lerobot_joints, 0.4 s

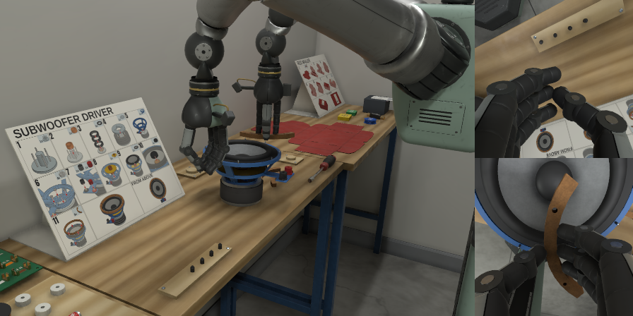R joints 120 11 -114 107 -65 23 -106, 464 -16 1052, 0 -1 -100, 36 -93 1, 9, tips 0 -17 145, 23 12 147, 0 10 146, -23 15 147. L joints 129 51 -129 118 -74 17 31, 465 299 1054, -1 1 -100, 50 86 1, 0, tips 0 7 144, 23 -2 145, 0 -7 148, -23 -2 145. Torso joints 783. Base. Camera -15 1076 1380, 43 -84 -32, -88 -47 3
{"right_j1.pos": 119.7, "right_j2.pos": 11.1, "right_j3.pos": -114.1, "right_j4.pos": 107.3, "right_j5.pos": -65.1, "right_j6.pos": 22.8, "right_j7.pos": -106.2, "right_grip.pos": 7, "right_thumb_x.pos": 0.0, "right_thumb_y.pos": -16.7, "right_thumb_z.pos": 144.8, "right_index_x.pos": 23.0, "right_index_y.pos": 11.9, "right_index_z.pos": 147.0, "right_middle_x.pos": 0.0, "right_middle_y.pos": 10.3, "right_middle_z.pos": 146.4, "right_ring_x.pos": -23.0, "right_ring_y.pos": 14.6, "right_ring_z.pos": 146.5, "left_j1.pos": 129.2, "left_j2.pos": 51.3, "left_j3.pos": -128.9, "left_j4.pos": 118.0, "left_j5.pos": -74.0, "left_j6.pos": 17.4, "left_j7.pos": 30.6, "left_grip.pos": 0, "left_thumb_x.pos": 0.0, "left_thumb_y.pos": 7.5, "left_thumb_z.pos": 143.7, "left_index_x.pos": 23.0, "left_index_y.pos": -2.2, "left_index_z.pos": 145.4, "left_middle_x.pos": 0.0, "left_middle_y.pos": -6.9, "left_middle_z.pos": 147.8, "left_ring_x.pos": -23.0, "left_ring_y.pos": -2.1, "left_ring_z.pos": 145.5, "t1.pos": 782.9, "forward.pos": 0.0, "left.pos": 0.0, "turn_left.pos": 0.0}

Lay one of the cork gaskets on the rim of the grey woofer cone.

{"right_j1.pos": 118.7, "right_j2.pos": -1.3, "right_j3.pos": -115.5, "right_j4.pos": 97.8, "right_j5.pos": -61.0, "right_j6.pos": 25.1, "right_j7.pos": -129.4, "right_grip.pos": 0, "right_thumb_x.pos": 0.0, "right_thumb_y.pos": -9.7, "right_thumb_z.pos": 141.9, "right_index_x.pos": 23.0, "right_index_y.pos": 7.4, "right_index_z.pos": 144.9, "right_middle_x.pos": 0.0, "right_middle_y.pos": 7.5, "right_middle_z.pos": 145.2, "right_ring_x.pos": -23.0, "right_ring_y.pos": 10.7, "right_ring_z.pos": 145.4, "left_j1.pos": 129.1, "left_j2.pos": 51.0, "left_j3.pos": -128.8, "left_j4.pos": 118.0, "left_j5.pos": -74.0, "left_j6.pos": 17.5, "left_j7.pos": 30.9, "left_grip.pos": 0, "left_thumb_x.pos": 0.0, "left_thumb_y.pos": 6.6, "left_thumb_z.pos": 143.3, "left_index_x.pos": 23.0, "left_index_y.pos": -2.5, "left_index_z.pos": 145.6, "left_middle_x.pos": 0.0, "left_middle_y.pos": -3.1, "left_middle_z.pos": 146.5, "left_ring_x.pos": -23.0, "left_ring_y.pos": -2.4, "left_ring_z.pos": 145.6, "t1.pos": 782.9, "forward.pos": 0.0, "left.pos": -0.1, "turn_left.pos": 0.0}
